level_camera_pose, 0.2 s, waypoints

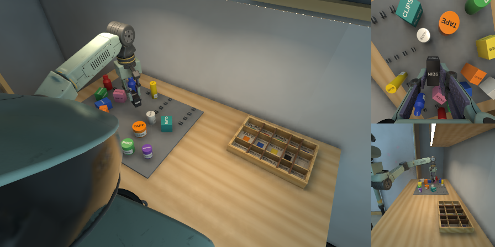R -212 556 717, 0 100 0, -83 0 -56, 27. Base. Camera 677, 0 71 70, 100 0 0
R447639429500600500417500444027 B500500500

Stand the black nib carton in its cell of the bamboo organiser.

R457635425500600500425500434019
